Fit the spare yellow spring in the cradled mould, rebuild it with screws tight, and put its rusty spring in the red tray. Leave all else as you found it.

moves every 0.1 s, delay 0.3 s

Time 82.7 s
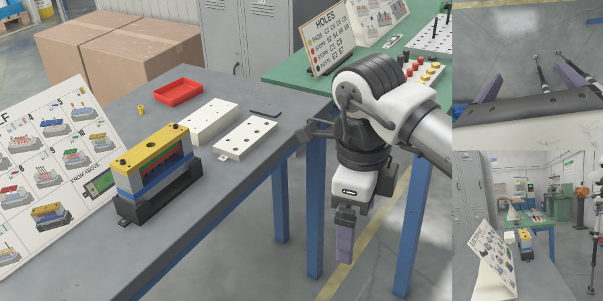C534 R537623370499600500547500588110e596595308

hold
R500498500
R500492500e500492500
R500483500e500483500
R500476500e500476500
R500472500e499474501
R500473500e499475501
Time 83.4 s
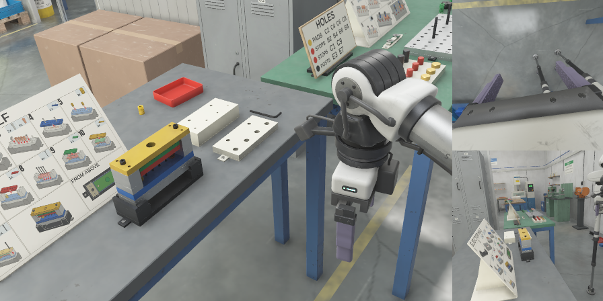C534 R537621370499600500547500588110e596594308

R500476500e500477500
R500478500e500478500
R500479500e500479500
R500480500e500480500
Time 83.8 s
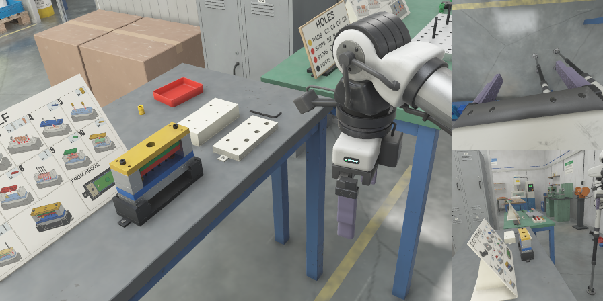C534 R537610370499600500547500588110e596583308

R500482500e500481500
R500487500e501483499
hold
R500499500
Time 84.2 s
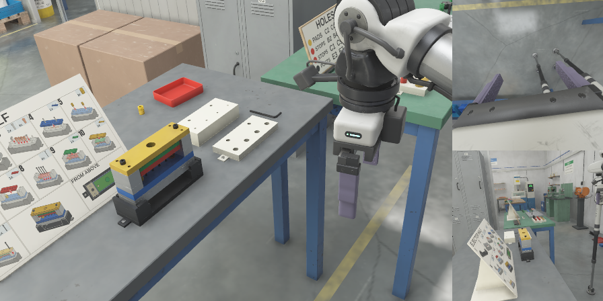C534 R537602370499600500547500588110e596575308

hold
hold
hold
hold
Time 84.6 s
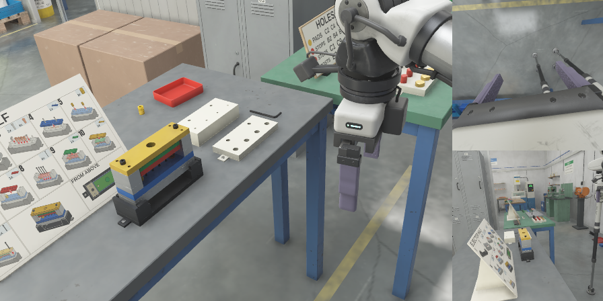C534 R537599370499600501547500588110e596571308

R500499501
R499497504501501501500
R498494507503502502500e494504500
R497491510504504502500e490508499
R497488513505505503500e487509500
R497484517506506503500e484508501
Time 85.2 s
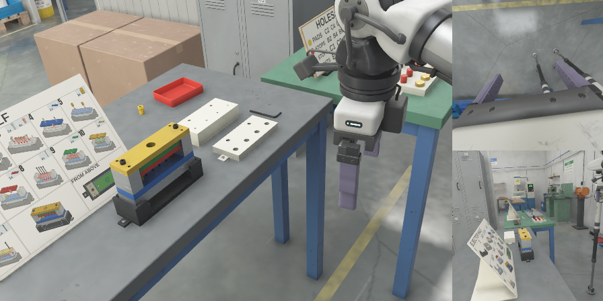C534 R537599371499600500547500588110e596570308

R497481520507506504500e481510501
R498479522509507504500e480512501
R500477523511509505500e478516502
R502473524512510505500e474517504
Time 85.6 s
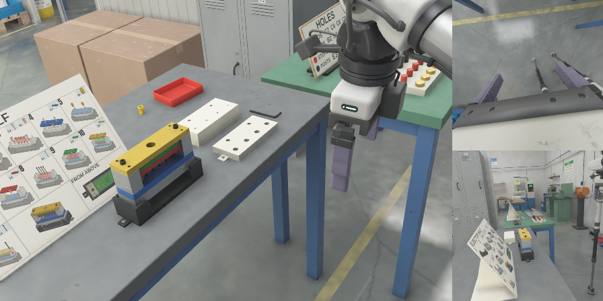C534 R536594376496600508553496585110e591574308

R505471524513511505500e470518507
R507468524514513505500e468520508
R510467522516514505500e467523510
R513466519518515504500e464525514
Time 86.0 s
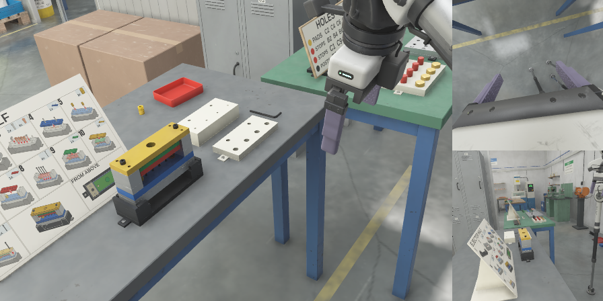C534 R537584385491597523563487577110e582579309

R517466515519516504500e464528516
R519466510520517504500e464528519
R520467504521518503500e464530522
R521469497522519502500e461533528
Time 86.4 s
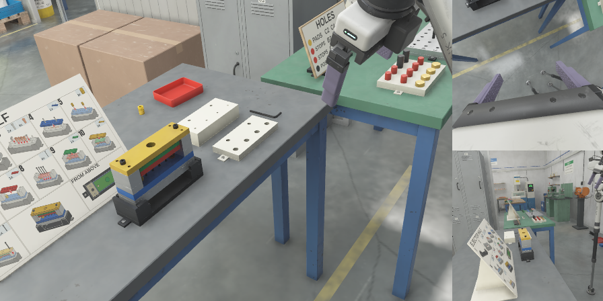C534 R541571394492589545577477559110e568588314

R521473490523519501500e462535532
R519478483524520500500e465535536
R517483477524520499500e468535539
R512489474523518498500e470534542
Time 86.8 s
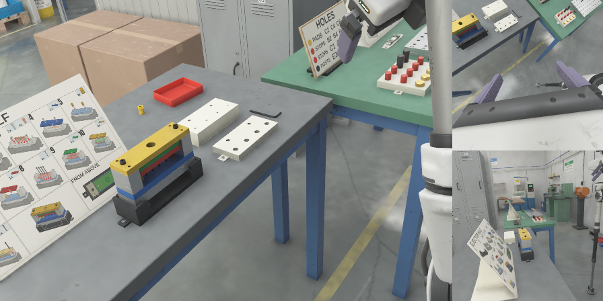C534 R549557395503571570590467530110e554600323

R508494475521512494500e472530544
R510497480516509488500e474522545
R522500486508515487500e472511550
R536506487500529493500e473502550
